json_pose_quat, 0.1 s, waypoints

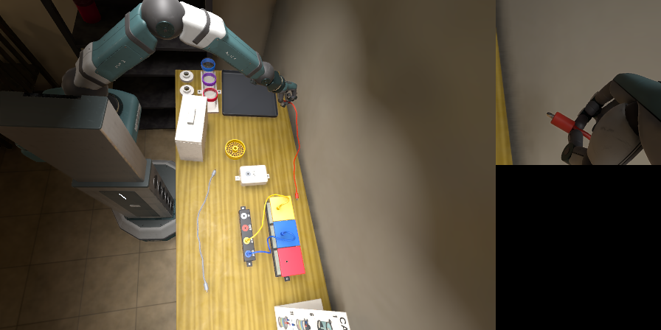R 170 -695 1031, -30 -33 -89, 61 -79 9, 0, tips 18 36 106, 19 52 108, 7 45 63. Base. Camera -448 -381 1818, 39 -14 -91, -4 -99 14
{"arm": {"position": [0.170, -0.695, 1.031], "rotation": [0.112, 0.924, 0.305, -0.200], "gripper": 0.000, "thumb": [0.018, 0.036, 0.106], "index": [0.019, 0.052, 0.108], "middle": [0.007, 0.045, 0.063]}, "base": [0.000, 0.000, 0.000]}

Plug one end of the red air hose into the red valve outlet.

{"arm": {"position": [0.169, -0.688, 1.082], "rotation": [0.129, 0.876, 0.375, -0.273], "thumb": [0.019, 0.044, 0.102], "index": [0.021, 0.045, 0.103]}}
